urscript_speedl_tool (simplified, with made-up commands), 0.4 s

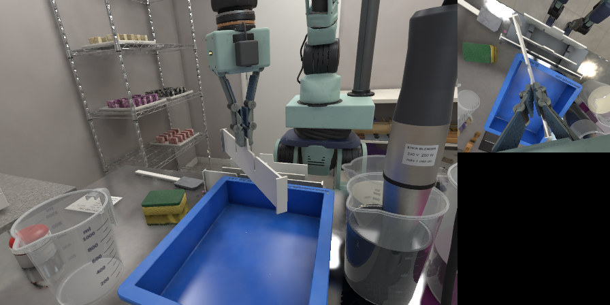R 16 143 442, 0 100 1, 95 0 31, 3. Base. Camera 334, -3 37 93, 100 9 0

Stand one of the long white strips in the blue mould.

speedl(in_tool([-0.083, -0.068, 0.001, 0.00, 0.01, 0.68]), a=5)
rq_move(255)
set_base([0.000, 0.000, 0.000])
